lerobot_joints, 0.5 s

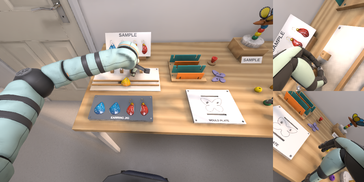R joints -16 86 41 136 95 -82 66, 418 -373 92, 0 0 -100, 100 0 0, 81, tips 13 -10 103, 18 89 104, 3 90 105. L joints 83 45 -62 96 72 -97 93, 628 99 11, 0 9 -100, -100 6 0, 2, tips 14 -28 90, 15 -48 91, 6 -37 58. Torso joints 131. Base. Head 9 38. Camera 223 12 425, 57 12 -81, 14 -99 -4
{"right_j1.pos": -16.5, "right_j2.pos": 85.7, "right_j3.pos": 41.5, "right_j4.pos": 135.9, "right_j5.pos": 95.0, "right_j6.pos": -82.0, "right_j7.pos": 65.9, "right_grip.pos": 100, "right_thumb_x.pos": 12.6, "right_thumb_y.pos": -10.3, "right_thumb_z.pos": 103.3, "right_index_x.pos": 17.8, "right_index_y.pos": 89.0, "right_index_z.pos": 104.3, "right_middle_x.pos": 3.4, "right_middle_y.pos": 89.6, "right_middle_z.pos": 105.3, "left_j1.pos": 83.2, "left_j2.pos": 44.9, "left_j3.pos": -61.5, "left_j4.pos": 96.3, "left_j5.pos": 72.3, "left_j6.pos": -97.2, "left_j7.pos": 92.8, "left_grip.pos": 3, "left_thumb_x.pos": 14.4, "left_thumb_y.pos": -27.6, "left_thumb_z.pos": 89.8, "left_index_x.pos": 15.4, "left_index_y.pos": -48.2, "left_index_z.pos": 91.2, "left_middle_x.pos": 5.6, "left_middle_y.pos": -36.9, "left_middle_z.pos": 57.9, "t1.pos": 131.2, "forward.pos": 0.0, "left.pos": 0.0, "turn_left.pos": 0.0, "pan.pos": 8.7, "tilt.pos": 37.9}

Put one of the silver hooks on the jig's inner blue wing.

{"right_j1.pos": -16.5, "right_j2.pos": 85.7, "right_j3.pos": 41.4, "right_j4.pos": 135.9, "right_j5.pos": 94.9, "right_j6.pos": -82.0, "right_j7.pos": 65.9, "right_grip.pos": 100, "right_thumb_x.pos": 12.6, "right_thumb_y.pos": -10.3, "right_thumb_z.pos": 103.3, "right_index_x.pos": 17.8, "right_index_y.pos": 89.0, "right_index_z.pos": 104.3, "right_middle_x.pos": 3.4, "right_middle_y.pos": 89.6, "right_middle_z.pos": 105.3, "left_j1.pos": 85.0, "left_j2.pos": 45.6, "left_j3.pos": -60.6, "left_j4.pos": 96.9, "left_j5.pos": 75.4, "left_j6.pos": -99.3, "left_j7.pos": 93.1, "left_grip.pos": 0, "left_thumb_x.pos": 14.5, "left_thumb_y.pos": -29.9, "left_thumb_z.pos": 89.0, "left_index_x.pos": 15.4, "left_index_y.pos": -46.2, "left_index_z.pos": 90.0, "left_middle_x.pos": 5.6, "left_middle_y.pos": -36.8, "left_middle_z.pos": 56.2, "t1.pos": 131.2, "forward.pos": 0.0, "left.pos": 0.0, "turn_left.pos": 0.0, "pan.pos": 8.6, "tilt.pos": 37.9}
